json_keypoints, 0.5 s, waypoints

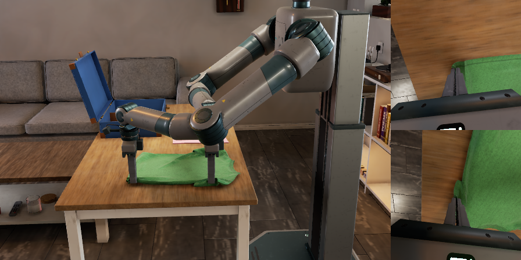R 404 200 29, 0 -5 -100, 0 -100 5, 3. L 694 161 21, 0 -5 -100, 1 -100 5, 3. Base. Camera 472 1637 701, -1 -95 -32, -100 2 -2
{"right": {"points": [403.6, 206.5, 149.0, 403.5, 211.6, 28.6, 403.6, 188.5, 29.8]}, "left": {"points": [693.2, 166.5, 141.2, 693.7, 149.6, 21.9, 693.5, 172.3, 20.8]}, "base": [0.0, 0.0, 0.000]}

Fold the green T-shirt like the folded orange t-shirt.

{"right": {"points": [403.1, 164.2, 182.3, 403.2, 183.5, 63.2, 403.3, 158.6, 61.8]}, "left": {"points": [689.1, 139.2, 162.0, 693.1, 133.6, 41.7, 692.9, 156.7, 42.8]}, "base": [-0.1, 0.0, 0.000]}
